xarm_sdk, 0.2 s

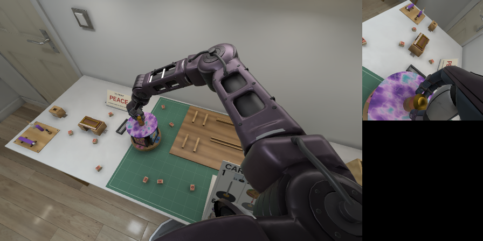R 572 -56 990, -18 -12 -98, 80 56 -21, 23, tips 12 21 104, 20 56 106, 5 57 105, -8 33 52, -18 33 47. Base. Head -26 54. Camera 118 -33 1548, 53 -26 -81, -44 -90 0
arm.set_servo_cartesian([572.1, -56.4, 989.8, -167.6, 0.0, 125.2])
arm.set_gripper_position(238)
arm.move_thumb(12.4, 21.4, 104.1)
arm.move_index(20.1, 56.2, 105.5)
arm.move_middle(5.1, 56.9, 105.2)
arm.move_ring(-8.3, 33.4, 52.1)
arm.move_little(-17.5, 33.5, 47.0)
base.move(0.0, 0.0, 0.0)
head.move(-25.8, 53.9)

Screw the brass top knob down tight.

arm.set_servo_cartesian([572.8, -56.1, 990.5, -167.7, 0.1, 99.3])
arm.set_gripper_position(85)
arm.move_thumb(13.9, 32.9, 101.6)
arm.move_index(18.8, 48.2, 103.6)
arm.move_middle(5.0, 49.8, 102.8)
arm.move_ring(-8.3, 33.4, 50.7)
arm.move_little(-17.5, 33.4, 45.1)
base.move(0.0, 0.1, 0.0)
head.move(-25.7, 53.8)
